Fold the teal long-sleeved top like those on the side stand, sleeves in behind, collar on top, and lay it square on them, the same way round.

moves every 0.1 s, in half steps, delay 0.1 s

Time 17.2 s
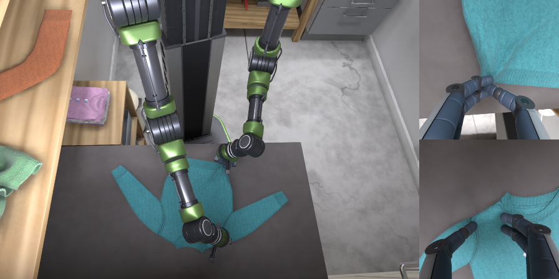C565 R523788279500600500401500513041t500470645i512528647m488528647e477702357 L534785356500600500401500513000t500499640i512499643m488498643e563714439

R499506504t500495500i500505500m500505500
R499506504t500495500i500505500m500505500
R499504504t500495500i500505500m500505500
R499504504t500496500i500504500m500504500
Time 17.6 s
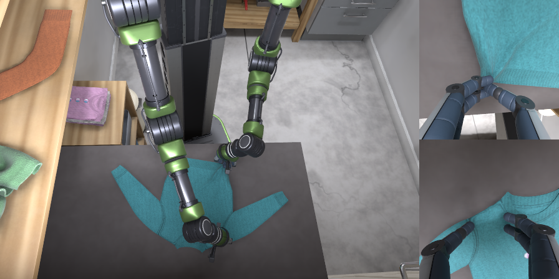C565 R523789279500600500401500513052t500465645i512534647m488534647e477702357 L534785356500600500401500513000t500499640i512499643m488498643e563714439

R499504504
R498506506
R498506506
R499506504
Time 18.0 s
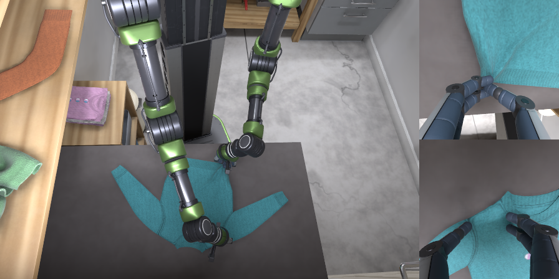C565 R523790280500600500401500513059t500461645i512537647m488537647e477702357 L534785356500600500401500513000t500499640i512499643m488498643e563714439

R499508504
R500510503
R500512503
hold
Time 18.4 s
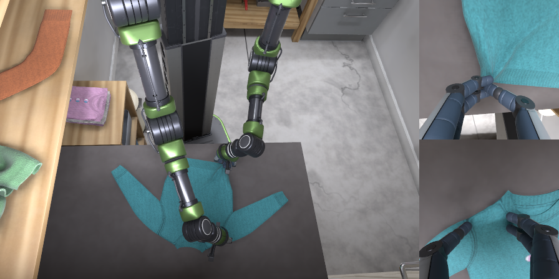C565 R523792280500600500401500513059t500461645i512537647m488537647e477702357 L534785356500600500401500513000t500499640i512499643m488498643e563714439

Rm500501500
R499504502
hold
Rm500501500
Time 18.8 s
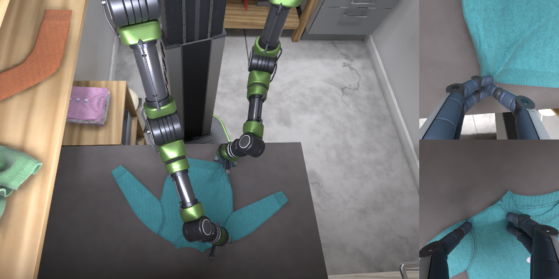C565 R523792280500600500401500513059t500461645i512538647m488538647e477701356 L534785357500600500401500513000t500499640i512499643m488498643e563714439

Ri500501500
hold
Rt500502500i500499500m500499500
Rt500508499i500494499m500494499
Rt500515498i500489499m500489499
Rt500517497i500486498m500486498
Rt500511498i500489499m500489499
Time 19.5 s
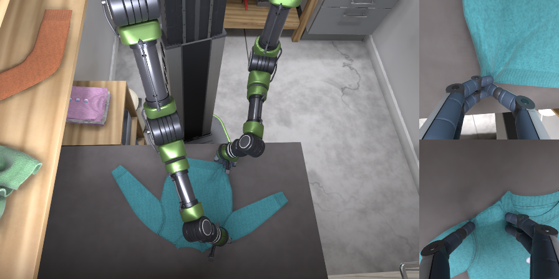C565 R523793280500600500401500513046t500470644i512533646m488533646e477701356 L534785357500600500401500513000t500499640i512499643m488498643e563714439

Ri500492499m500492499
Rt500501500i500495500m500495500
Rt500499501i500498500m500497500
Rt500495502i500502501m500502501
Rt500491502i500506501m500506501
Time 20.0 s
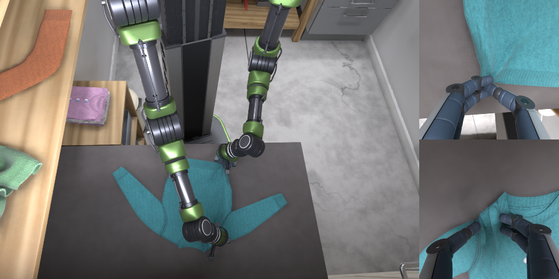C565 R523793280500600500401500513032t500477643i512525645m488526645e477701356 L534785357500600500401500513000t500499640i512499643m488498643e563714439

Rt500490502i500507501m500506501
R500502503t500491501i500507501m500507501
Rt500492501i500506501m500506501
Rt500493501i500505501m500505501
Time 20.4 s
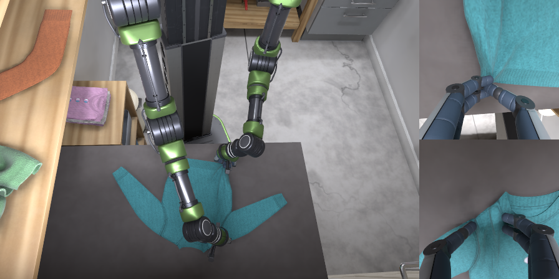C565 R523793280500600500401500513044t500469645i512530646m488530646e477701356 L534785357500600500401500513000t500499640i512499643m488498643e563714439

Rt500498501i500502501m500502501
Rt500505499i500497500m500497500
Rt500515497i500490499m500490499
Rt500523493i500483496m500483496
Rt500520494i500483496m500483496
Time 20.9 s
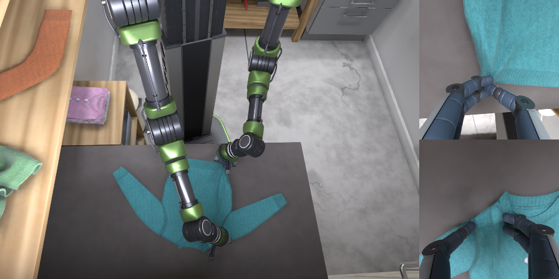C565 R523793280500600500401500513043t500470645i512530646m488530646e477701356 L534785357500600500401500513000t500499640i512499643m488498643e563714439

Rt500510498i500489498m500489498
Rt500501502i500497501m500496501
Rt500497504m500500502
Rt500495503i500502502m500502502
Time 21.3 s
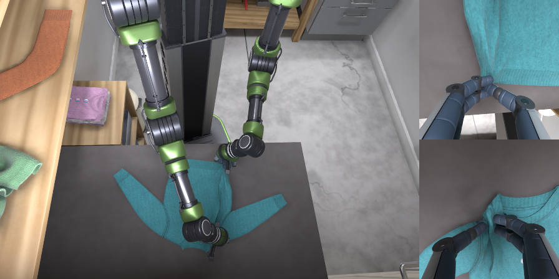C565 R523793280500600500401500513011t500488641i512516643m488516644e477701356 L534785356500600500401500513000t500499640i512499643m488498643e563714439

Rt500491503i500507502m500506502
Rt500487503i500511502m500511502
Rt500487502i500512502m500512502
Rt500488501i500511501m500512501
